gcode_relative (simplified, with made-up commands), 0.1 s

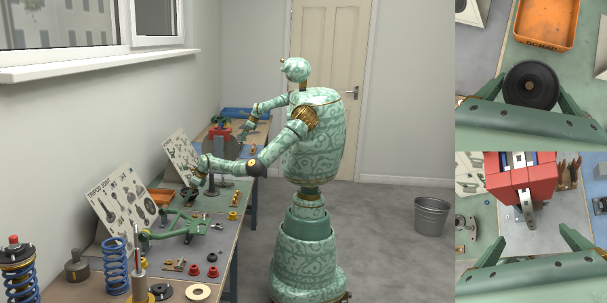R 409 -354 224, 49 3 -87, 6 -100 0, 110. L 625 204 52, 46 -3 -89, -4 -100 1, 98. Base. Camera 179 1991 838, 13 -95 -29, -99 -14 0

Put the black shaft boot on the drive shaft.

T2 G91 G1 X0.5 Y-0.2 Z10.8 A0.0 B0.0 C0.0 S86.0
